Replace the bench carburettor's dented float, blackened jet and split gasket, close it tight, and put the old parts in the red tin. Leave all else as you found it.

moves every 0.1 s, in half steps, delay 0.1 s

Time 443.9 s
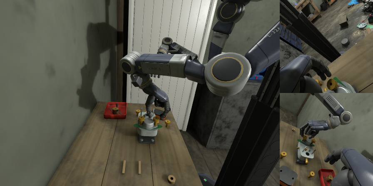C523 R529555442487596475454472416077t515502625i524592626m506596625r490540566l479539559e602544441 L522575371500600500400500503032t515477624i524430626m507430625r490460566l479461560e555520331

R517580436517502491500t500507500i500497500m500494500r500500498l500501498 L510458451503446492500e510500423
R519584432519502490500t500501500i500502500m501500500r499500500l500500501 L513462433503424490500e532510401
R517586432519502490500t500506501i500498500m500498500r500500499l500500499 L514466423505412488500e549510384
R517584434519502490500t500498500i500499500m500498500r500500501l500500501 L515466418507408487500e564502374
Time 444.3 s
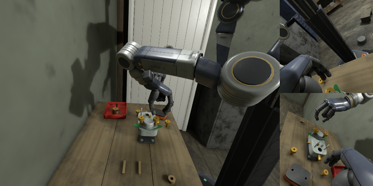C523 R532572430494599488452486414067t515508624i524589626m506591626r490540565l479539559e613544433 L524566362504600502406505466032t515477624i524430626m507430625r490460566l479461560e558519313

R514578449515502493500 L515464418509408489500e587512391
R509570465510502495500 L518462420511408489500e612532425
R507554483 L518464422513406491500e625548462
R504536498 L518464422514406495500e630552491
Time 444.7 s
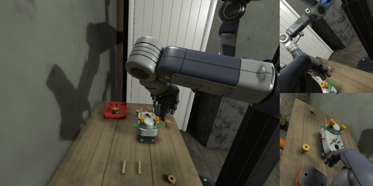C523 R535590419500600499450500413067t515506625i524589626m506589626r490540566l479539559e620543430 L527558345507599514451516414032t515477624i524430626m507430625r490460566l479461560e577523290

R502518502500500502500 L518464422512408497500
R500504502 L518466422512410499500
L516474430510420501500
L516484445508432503500
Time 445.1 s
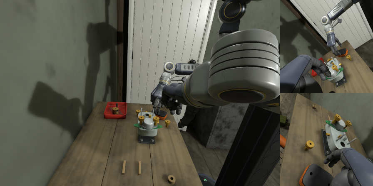C523 R535595418500600500450500414068t515506624i524589626m506589626r490540566l479539559e620543430 L531550328495596526518526405032t515477624i524430626m507430625r490460566l479461560e605535294

L509502465504456502500
L505518484502478500500
L503518494500492500500
hold
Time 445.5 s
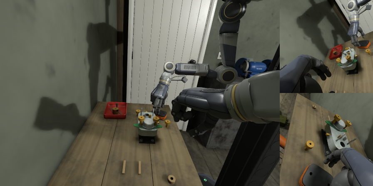C523 R535595418500600500450500414068t515506624i524589626m506589626r490540566l479539559e620543430 L532550319484595527550531419032t515477624i524430626m507430625r490460566l479461560e614541308

hold
hold
hold
hold
R502500504
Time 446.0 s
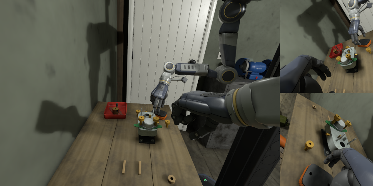C523 R535595418500600500450500414068t515506624i524589626m506589626r490540566l479539559e620543430 L532551319484595526550531419032t515477624i524430626m507430625r490460566l479461560e614541309

hold
hold
hold
R502514500
R502528500
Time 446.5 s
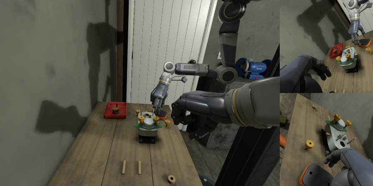C523 R535595419500600500450500414068t515506624i524589626m506589626r490540566l479539559e620543430 L532551319484595526550531419032t515477624i524430626m507430625r490460566l479461560e614541309

R500530500500498500500
R500526500
R502516500
hold
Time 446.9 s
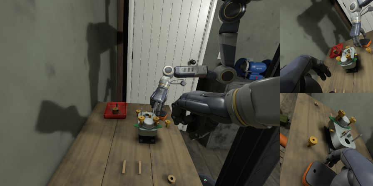C523 R535601418500600500451500413068t515506624i524589626m506589626r490540566l479539559e620543431 L532551319484595526550531419032t515477624i524430626m507430625r490460566l479461560e614541309

hold
Rt500504500i500498500m500496500
Rt500511500i500490500m500489500
Rt500510500m500489500
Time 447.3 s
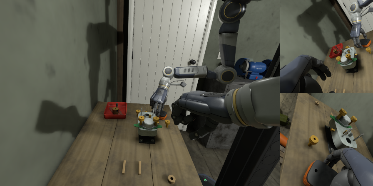C523 R535602418500600500451500413064t515507624i524587626m506587626r490540566l479539559e620543431 L532551319484595526550531419032t515477624i524430626m507430625r490460566l479461560e614541309

Rt500504500i500492500m500495500
Rt500501500i500501500
Rt500507499i500499499m500497499r500500499l500500499
Rt501512499i499497499m500495498r500500497l500500497
Rt501514498i499495499m500494498l501500497
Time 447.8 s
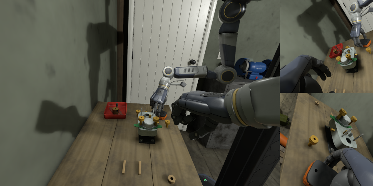C523 R535602418500600500451500413055t515511625i524582626m506581626r490540566l479539559e620543431 L532551319484595526550531419032t515477624i524430626m507430625r490460566l479461560e614541309

Rt501514499i499493500m500492499r500500497
Rm500492499r500500497l501501498
Rt500513499l501500498
Ri500493499r500500497l500500498
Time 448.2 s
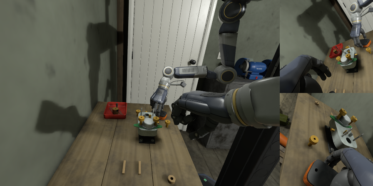C523 R535602418500600500451500413053t515513624i523581626m506581625r490540562l479540556e620543431 L532551319484595526550531419032t515477624i524430626m507430625r490460566l479461560e614541309

Rr500500497l500500498
R502494502
R502474502r500501497l500501498
R500450500
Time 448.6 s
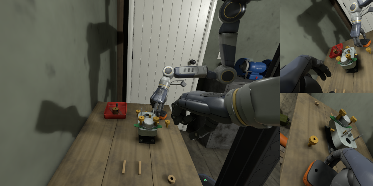C523 R535601418500600500451500413053t515513625i524580625m506581625r490540559l479540553e620543431 L532551319484595526550531419032t515477624i524430626m507430625r490460566l479461560e614541309

R498422496500498500500
R493404489500494500500r499501499l500501499
R477406466500482500500
R459420443500468498500
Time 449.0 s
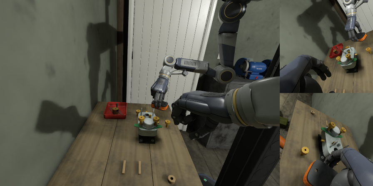C523 R533583416499600500454500411053t515513625i524580625m506581625r490542557l478541552e618543432 L532551319484595526550531419032t515477624i524430626m507430625r490460566l479461560e614541309

R446436426500458498500r500501499
R441448419500456500500
R446456424498458500500
R457464435498464500500
